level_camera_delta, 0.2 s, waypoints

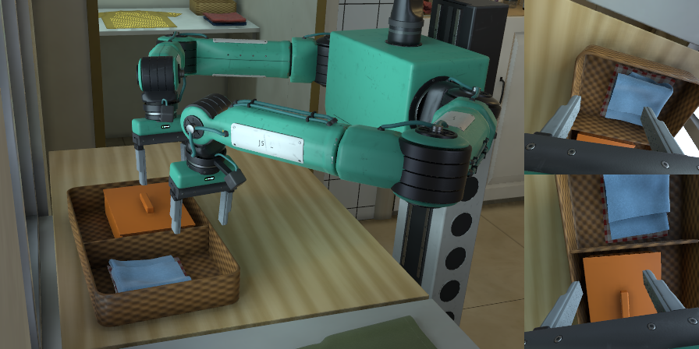R -178 556 1257, 6 99 -16, -90 -2 -45, 80. L -89 560 1071, -8 99 14, -89 0 -45, 80. Base. Camera 1490, 2 40 92, 100 -4 0

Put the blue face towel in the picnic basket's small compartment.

R526485529501500499500 L538486512501500500500 B500500500
